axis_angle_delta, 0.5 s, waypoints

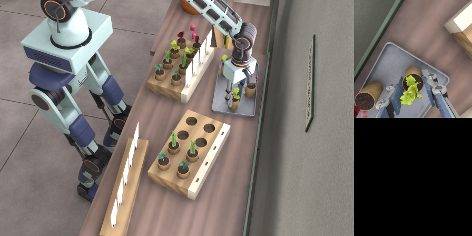R 640 84 58, 1 0 -100, -51 -86 0, 37. Camera 823 -858 1091, -25 58 -77, 92 40 0

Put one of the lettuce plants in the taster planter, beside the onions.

position: -0.1 -0.8 2.3; gripper: 3.6
